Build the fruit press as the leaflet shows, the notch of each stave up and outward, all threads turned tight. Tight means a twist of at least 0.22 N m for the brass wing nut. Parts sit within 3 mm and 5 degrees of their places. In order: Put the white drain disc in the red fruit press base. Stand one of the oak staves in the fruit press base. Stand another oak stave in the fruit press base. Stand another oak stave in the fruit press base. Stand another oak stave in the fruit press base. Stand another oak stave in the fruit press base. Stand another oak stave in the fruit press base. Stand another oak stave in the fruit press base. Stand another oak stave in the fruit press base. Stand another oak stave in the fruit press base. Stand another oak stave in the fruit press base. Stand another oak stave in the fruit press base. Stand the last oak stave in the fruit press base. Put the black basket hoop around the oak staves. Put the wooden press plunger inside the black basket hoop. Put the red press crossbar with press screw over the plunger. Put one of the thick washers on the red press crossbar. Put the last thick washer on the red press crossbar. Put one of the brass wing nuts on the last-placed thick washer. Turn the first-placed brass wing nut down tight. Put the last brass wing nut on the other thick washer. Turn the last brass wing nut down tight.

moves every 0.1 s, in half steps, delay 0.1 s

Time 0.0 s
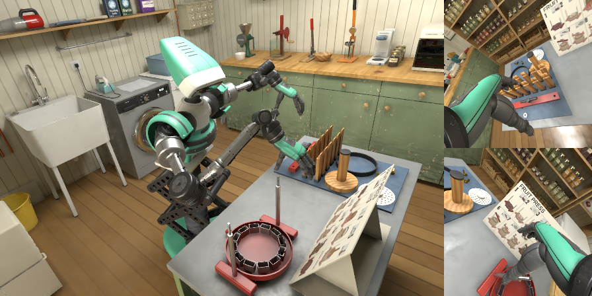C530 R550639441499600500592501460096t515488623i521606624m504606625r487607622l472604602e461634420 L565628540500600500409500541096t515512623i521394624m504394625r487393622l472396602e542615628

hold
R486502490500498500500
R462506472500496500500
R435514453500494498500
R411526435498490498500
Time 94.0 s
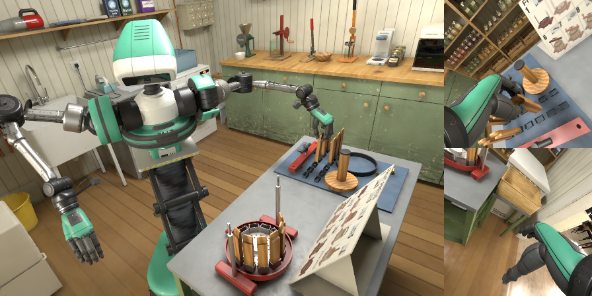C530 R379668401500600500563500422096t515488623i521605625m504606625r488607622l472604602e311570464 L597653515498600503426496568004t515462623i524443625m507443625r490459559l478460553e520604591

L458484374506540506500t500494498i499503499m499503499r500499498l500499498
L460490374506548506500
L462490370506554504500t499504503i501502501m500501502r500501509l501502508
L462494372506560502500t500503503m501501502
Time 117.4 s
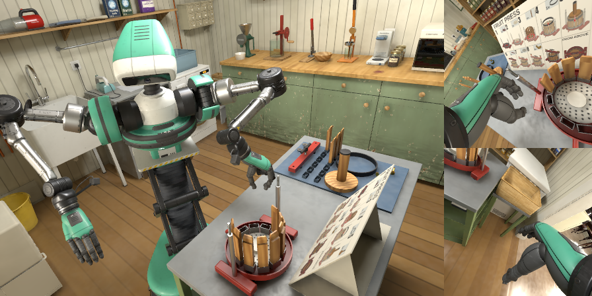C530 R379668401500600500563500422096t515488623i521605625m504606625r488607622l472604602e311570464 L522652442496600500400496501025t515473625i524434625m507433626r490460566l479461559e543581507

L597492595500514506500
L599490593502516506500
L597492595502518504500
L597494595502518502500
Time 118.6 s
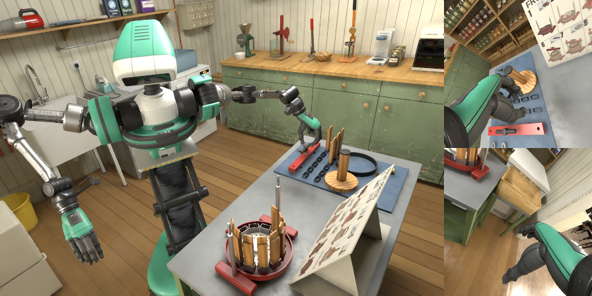C530 R379668401500600500563500422096t515488623i521605625m504606625r488607622l472604602e311570464 L584649508493600503410493542025t515473625i524434625m507433626r490460566l479461559e520619587

L583504605498520494500e468516518
L581504605498520494500e482512508
L581504605498518494500e494506502
L583504605498516494500e506498496
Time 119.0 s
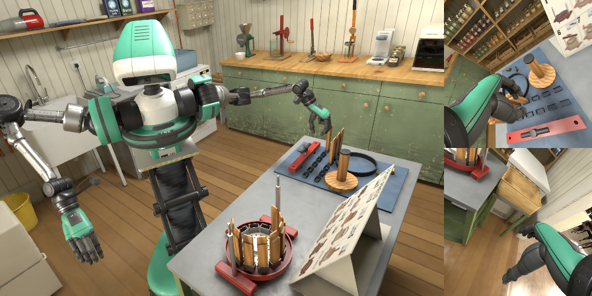C530 R379668401500600500563500422096t515488623i521605625m504606625r488607622l472604602e311570464 L600649528496600502415496553025t515473625i524434625m507433626r490460566l479461559e516622589

L583506605498516494500e520494488
L581508603498514496500e532490480
L573512593500512496500e538486476
L559516577500510498500
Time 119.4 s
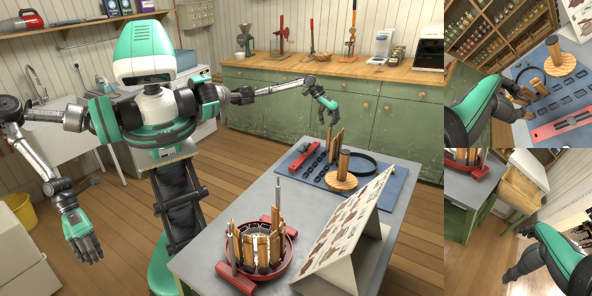C530 R379668401500600500563500422096t515488623i521605625m504606625r488607622l472604602e311570464 L619651552499600500422499563025t515473625i524434625m507433626r490460566l479461559e522620585

L535520544
L512522514502502498500
L500516500
hold
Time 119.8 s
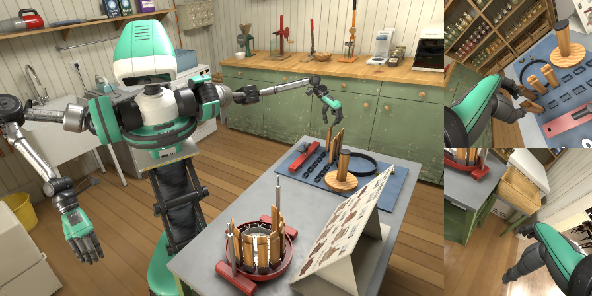C530 R380668401500600500563500422096t515488623i521605625m504606625r488607622l472604602e311570464 L624655558500600500424500565025t515473625i524434625m507433626r490460566l479461559e526619582

L500500500
hold
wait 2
L502522502
L506546504500498500500t500496500i500503500m500504500
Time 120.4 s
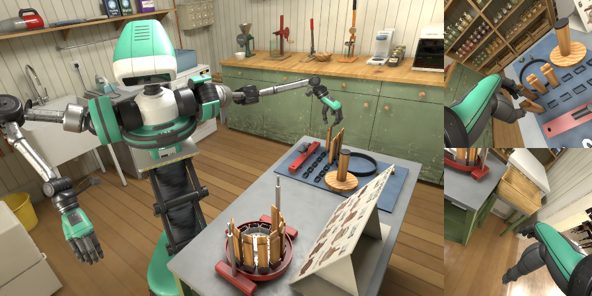C530 R379668401500600500563500422096t515488623i521605625m504606625r488607622l472604602e311570464 L624655558500600500424500565025t515473625i524434625m507433626r490460566l479461559e525619582

L504560504t500494500i500505500m500506500
L502556500t500494500i500505500m500506500
L500534500t500495500i500505500m500506500
Lt500495500i500505500m500506500
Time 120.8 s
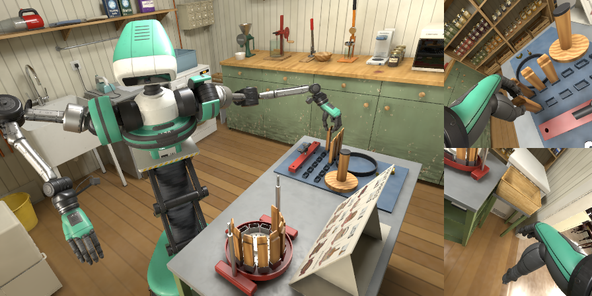C530 R380668401500600500563500422096t515488623i521605625m504606625r488607622l472604602e311570464 L625668558500600500424500564013t515468625i524439626m507439626r490460566l479461559e525622581

L498500500t500500499i500506500m500502499
Lt500496498i500502499m500503498
Lt501490497i499502499m499504498r500500499l500500499
L500496500t501484496i499503498m499506498r500500497l501500497
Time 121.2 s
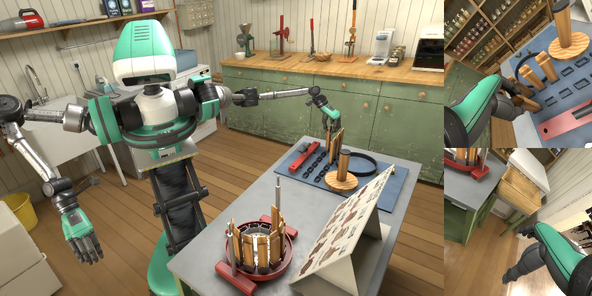C530 R379668401500600500563500422096t515488623i521605625m504606625r488607622l472604602e311570464 L625668558500600500423500564011t515468624i524442626m507442625r490460566l479461559e525622581

L500474500t501484496i499505498
L498452498t501486496i499507498m500507497r500500497l501499497
L486448484r500500497l501499498
L472458468l500499498e482506514
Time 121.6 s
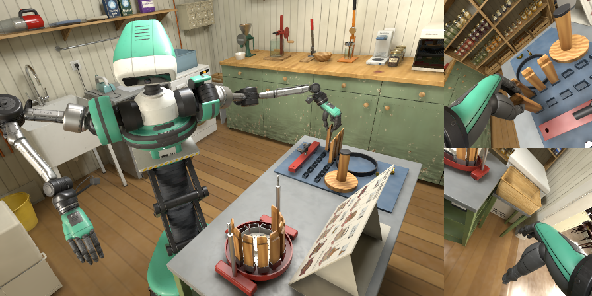C530 R380668401500600500563500422096t515488623i521605625m504606625r488607622l472604602e311570464 L624661558500600500423500564009t515465625i524441626m507441626r490460562l479460555e524620583

L449462447500500502500i499507497m499508496r500500497l500500498
L431460427502500504500
L419458417504500504500r500499497l500499498
L415456411504498506500e474502518
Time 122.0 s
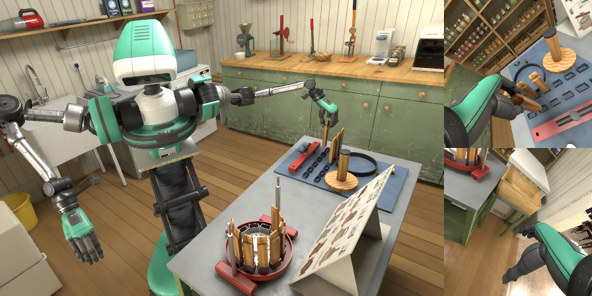C530 R380668401500600500563500422096t515488623i521605625m504606625r488607622l472604602e311570464 L612653545499600502423498564009t515466625i524441625m506442626r490460559l479460553e517621588

L415458409504496508500e486500510
L417460407504496508500m500507497r500499498l500499499e500490504
L417460407504496510500e510482500
L417460405504496510500e524480490
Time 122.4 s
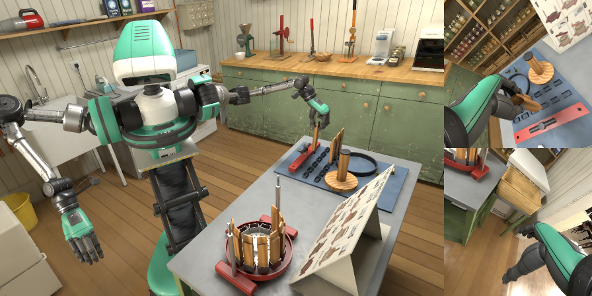C530 R379668401500600500563500422096t515488623i521605625m504606625r488607622l472604602e311570464 L596646529496600505422494562009t515466625i524441625m506442626r490459557l478459552e515621590

L419464403506496508500r500498499e534482482
L421468401506494508500e544478473
L423472397504494508500e552472465
L425476395502494506500e556466459
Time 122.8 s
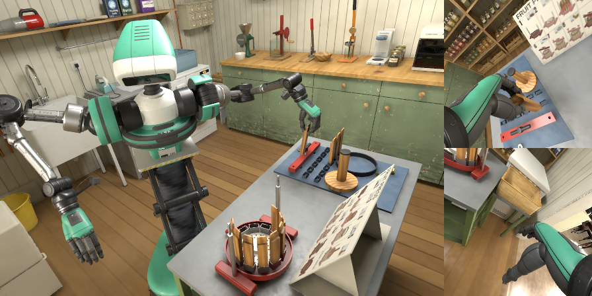C530 R379668401500600500563500422096t515488623i521605625m504606625r488607622l472604602e311570464 L578638508490599508420487559009t515466625i524441625m507442626r490457556l478458551e522617587

L425484395502494504500e557464453
L423492397500494502500e557462441
L421500397500494500500e557458433
L417506399498494500500
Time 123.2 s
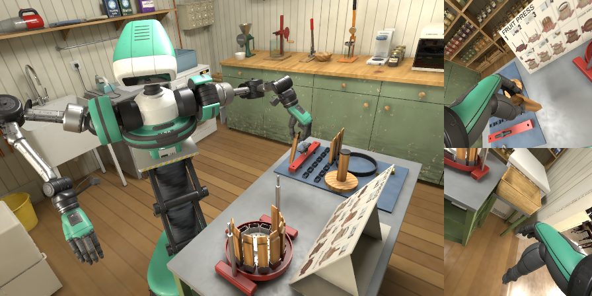C530 R379668401500600500563500422096t515488623i521605625m504606625r488607622l472604602e311570464 L562635486488599509418485555009t515466625i524441625m507442626r490457556l478458551e534609576

L415514403496494498500
L413516405496492494500
L413518407496492494500
L411520407494494494500e531448380
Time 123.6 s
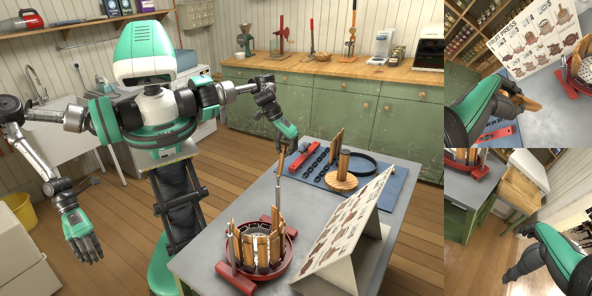C530 R379668401500600500563500422096t515488623i521605625m504606625r488607622l472604602e311570464 L543638465490599507415487551009t515466625i524441625m507442626r490457556l478458551e545598558

L411524407494494492500e516448368
L411524409494494492500e502450360
L409526409496494492500
L409524409496496492500
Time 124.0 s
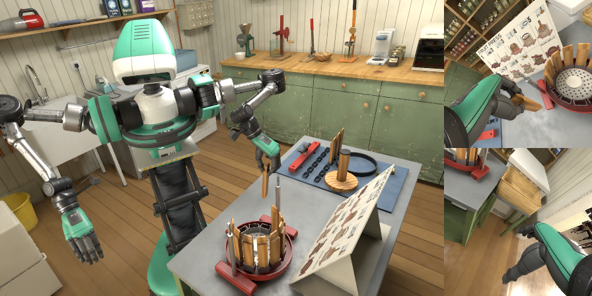C530 R379668401500600500563500422096t515488623i521605625m504606625r488607622l472604602e311570464 L524643446495600503412494548009t515466625i524441625m507442626r490457556l478458551e549587530

L409524407496496494500e456484355
L411526411496496496500e444494367
L417524417496498496500e441504385
L427520429e443508409
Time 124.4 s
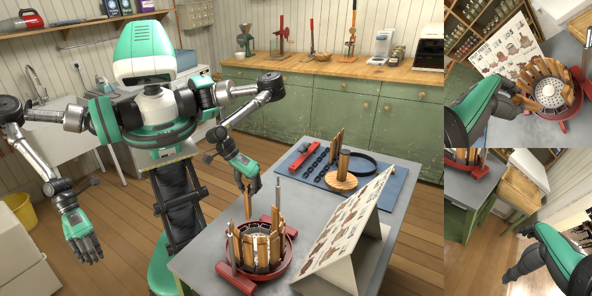C530 R379668401500600500563500422096t515488623i521605625m504606625r488607622l472604602e311570464 L505649426499600502411499545009t515466625i524441625m507442626r490457556l478458551e540584499

L457526459e463512446
L486526486e488510482
L500522500
L502512502
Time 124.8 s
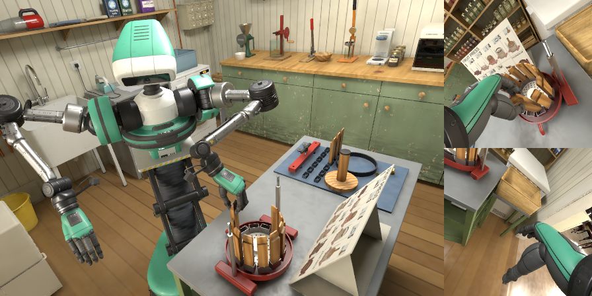C530 R379668401500600500563500422096t515488623i521605625m504606625r488607622l472604602e311570464 L495655416500600501411500545009t515466625i524441625m507442626r490457556l478458551e532586486

hold
hold
hold
hold
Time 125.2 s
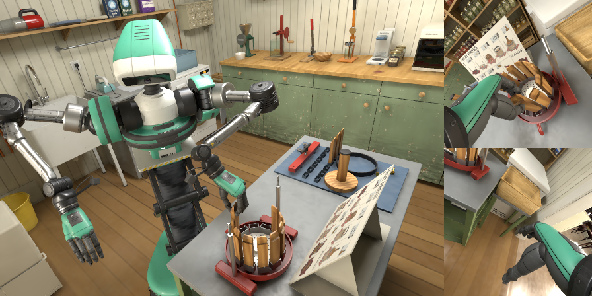C530 R379668401500600500563500422096t515488623i521605625m504606625r488607622l472604602e311570464 L495656416500600500411500545009t515466625i524441625m507442626r490457556l478458551e532587486

hold
L498504506
L494510510
L494512508
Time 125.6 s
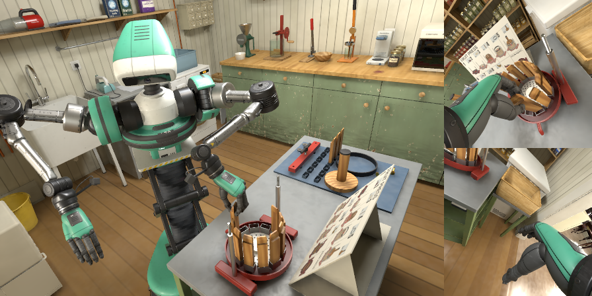C530 R379668401500600500563500422096t515488623i521605625m504606625r488607622l472604602e311570464 L494657417500600500411500545009t515466625i524441625m507442626r490457556l478458551e532587486

L498510504
L500510502
L502512502
L500512500
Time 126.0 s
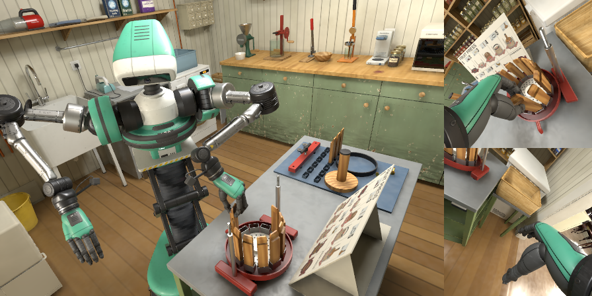C530 R379668401500600500563500422096t515488623i521605625m504606625r488607622l472604602e311570464 L494660418500600500411500545009t515466625i524441625m507442626r490457556l478458551e532588486

L500512500
hold
L500502500
hold
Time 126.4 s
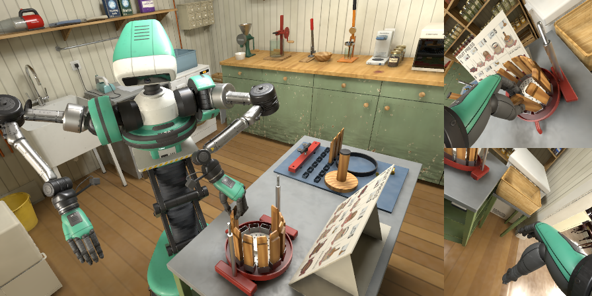C530 R379668401500600500563500422096t515488623i521605625m504606625r488607622l472604602e311570464 L494662418500600500411500545009t515466625i524441625m507442626r490457556l478458551e532589485

hold
L500512500
L500524500
L500524500
L500516500t502490497i499505499m499505498
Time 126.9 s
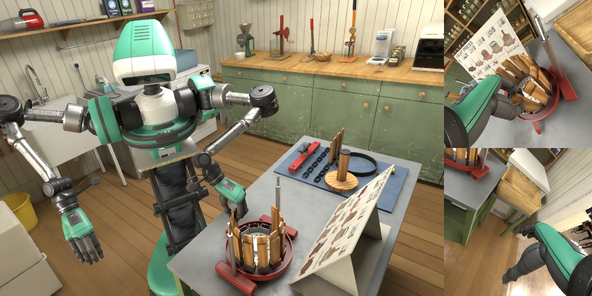C530 R379668401500600500563500422096t515488623i521605625m504606625r488607622l472604602e311570464 L494665418500600500411500545009t515466625i524441625m507442626r490457556l478458551e532591485

L500508500t501496499i500502499m500502499
Lt500501500i500499500m500499500
Lt500501500m500499500
Lt500502500i500498500m500498500
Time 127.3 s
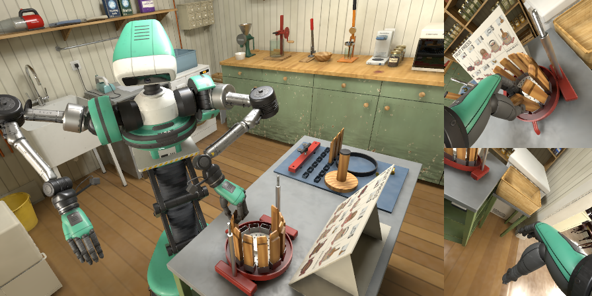C530 R379668401500600500563500422096t515488623i521605625m504606625r488607622l472604602e311570464 L494666418500600500411500545012t515467625i524440625m507440626r490457556l478458551e532592485

L500500500t500502500i500497500m500497500
Lt500505500i500494500m500494500r500501501l500501501
Lm500494500r500501502l500500503
Lr500502506l501502505
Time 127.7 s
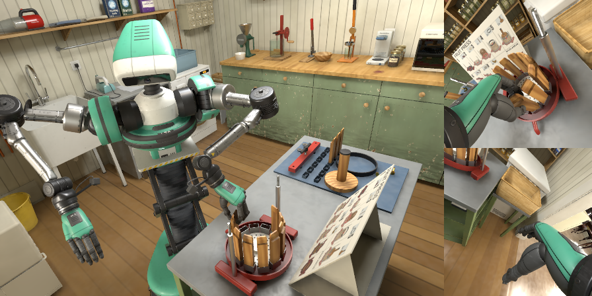C530 R379668401500600500563500422096t515488623i521605625m504606625r488607622l472604602e311570464 L494666418500600500411500545020t515471625i524436625m507436626r490457556l478459552e532592485

Lr500501504l500501503
Lr500502506l501502505
Lr500501505
L500494500
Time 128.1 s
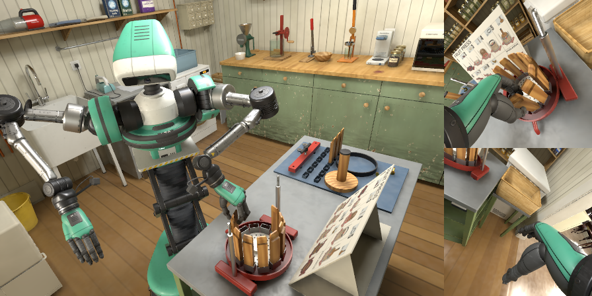C530 R379668401500600500563500422096t515488623i521605625m504606625r488607622l472604602e311570464 L494666418500600500411500545024t515473625i524434625m507433626r490460563l478461557e532592485

L500470500l500500501e502482504
L502444502l500500501e504468510
L508438510r500500501e510466520
L518444520
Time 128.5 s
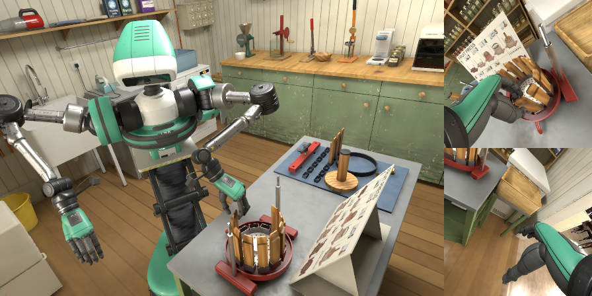C530 R379668401500600500563500422096t515488623i521605625m504606625r488607622l472604602e311570464 L495659418500600500411500545025t515473625i524434625m507433626r490460565l479461559e532589486

L545460543502502502500
L569470567
L587476583502502504500
L595480589504504506500e554506637
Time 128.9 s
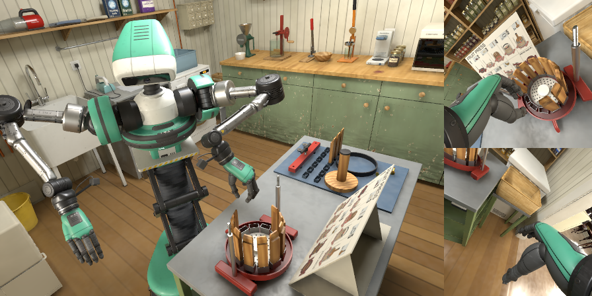C530 R379668401500600500563500422096t515488623i521605625m504606625r488607622l472604602e311570464 L505650429499600501411499546025t515473625i524434625m507433626r490460566l479461560e540585498

L597484593504504508500e542516650
L595486591504504510500e526530654
L597490591506506508500e510542652
L599492589506506508500e490546644
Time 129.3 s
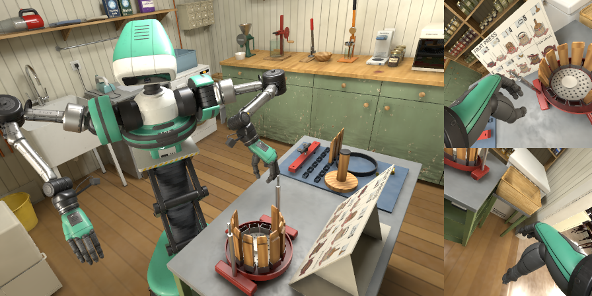C530 R379668401500600500563500422096t515488623i521605625m504606625r488607622l472604602e311570464 L526647448493600503413492549025t515473625i524434625m507433626r490460566l479461560e549589530

L601496587504506508500
L603498585504506506500
L605504585504506502500
L605508581502506500500e455546585
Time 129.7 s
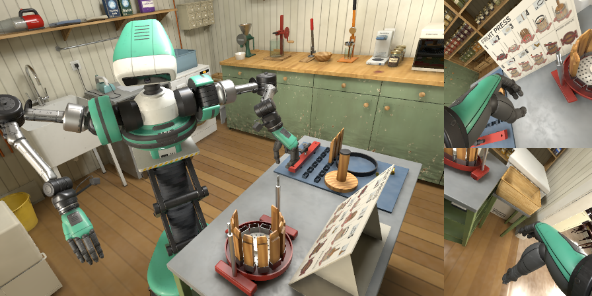C530 R379668401500600500563500422096t515488623i521605625m504606625r488607622l472604602e311570464 L548646466488599507416487552025t515473625i524434625m507433626r490460566l479461560e544599559

L605512581500506498500
L603512581498508498500
L601512585498508496500
L601510587496506492500e459526545
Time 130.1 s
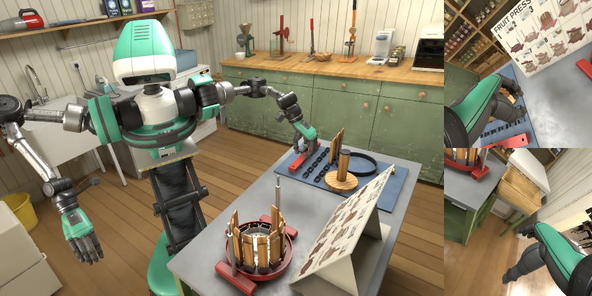C530 R379668401500600500563500422096t515488623i521605625m504606625r488607622l472604602e311570464 L571648483489599507419487557025t515473625i524434625m507433626r490460566l479461560e535607575

L597506589496506492500e460528538
L595504589494506492500e466526528
L593504591494506492500e472518522
L593506595496506492500e482510514
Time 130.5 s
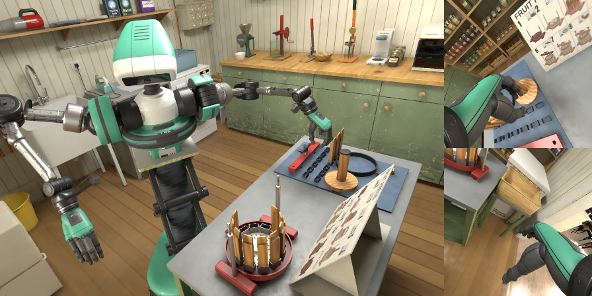C530 R379668401500600500563500422096t515488623i521605625m504606625r488607622l472604602e311570464 L594650505495600503421494561025t515473625i524434625m507433626r490460566l479461560e526613584

L593504595496504492500e490510506
L589504593496504492500e500508498
L579508583498504494500
L567512567
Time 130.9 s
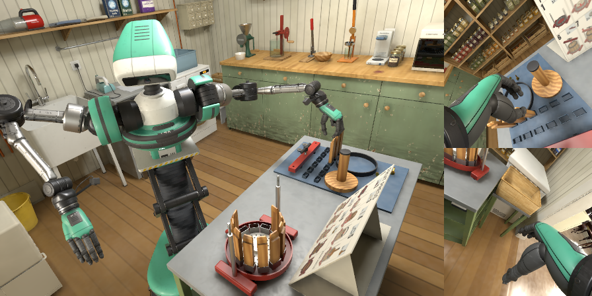C530 R379668401500600500563500422096t515488623i521605625m504606625r488607622l472604602e311570464 L612651522499600500423499563025t515473625i524434625m507433626r490460566l479461560e525615585

L538518538500502498500
L512522512
L500516500
hold
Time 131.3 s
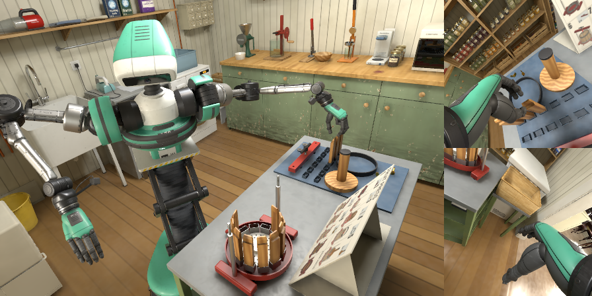C530 R379668401500600500563500422096t515488623i521605625m504606625r488607622l472604602e311570464 L619655529500600500423500564025t515473625i524434625m507433626r490460566l479461560e527614583

L498500500
hold
hold
hold
L498526498
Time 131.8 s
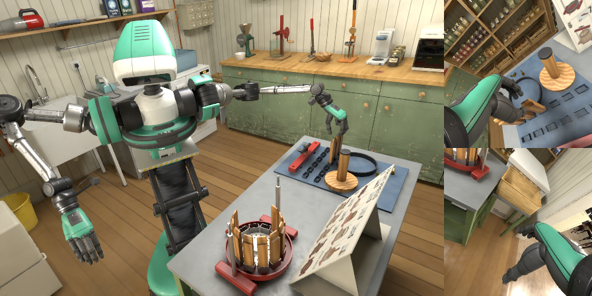C530 R379668401500600500563500422096t515488623i521605625m504606625r488607622l472604602e311570464 L619655529500600500423500564025t515473625i524434625m507433626r490460566l479461560e526614583

L498554496t500496500i500503500m500504500
L500562498t500494500i500505500m500506500e494518498
L500554500t500494500i500505500m500506500e498516496
L500532500t500494500i499505500m500507500
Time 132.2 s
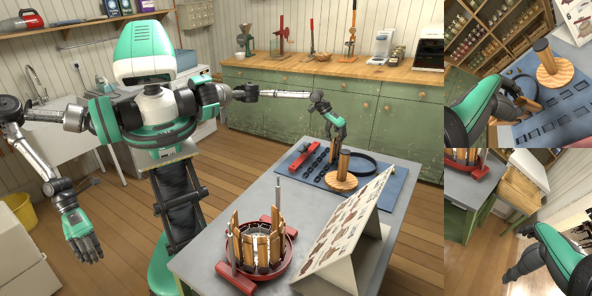C530 R380668401500600500563500422096t515488623i521605625m504606625r488607622l472604602e311570464 L618667528500600500423500564015t515468625i524438625m507438626r490460566l479461560e526617583

Lt500494500i499505500m500507500
L498500500t500499499i500506500m500502499
Lt500495498i500501499m499503498
Lt501489496i499502498m499505497r500500498l500500499
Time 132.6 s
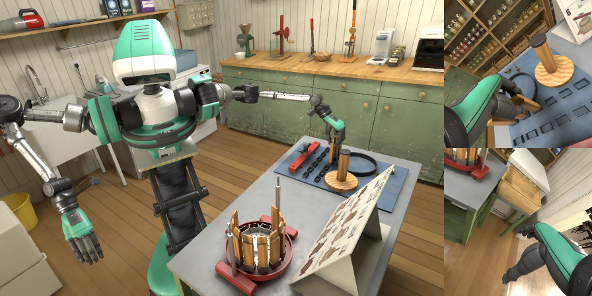C530 R379668401500600500563500422096t515488623i521605625m504606625r488607622l472604602e311570464 L618668529500600500423500564011t515468625i524442626m507441626r490460566l479461560e526617583

L500496500t501484495i499504498m499507497r500500497l501500497
L500472500t501484495i499506498
L498450498m500508497r500500497l501499497
L484448486500502500500r500500497l501500497
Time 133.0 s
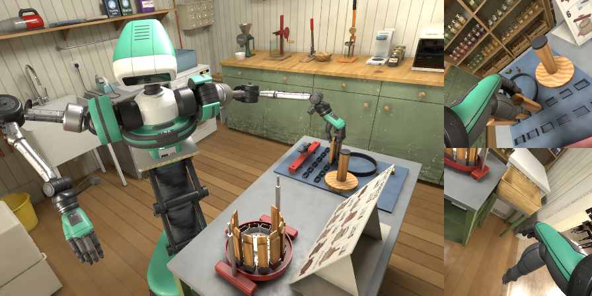C530 R380668401500600500563500422096t515488623i521605625m504606625r488607622l472604602e311570464 L618663528500600500423500564009t515465624i524441625m506441626r491460563l479461557e526616583

L464458470t501486496l500500498
L439460449502504502500r500500497l500500498e484502514
L419454431502504504500e486502512
L407450421504506504500r499500497l500499498e492496508
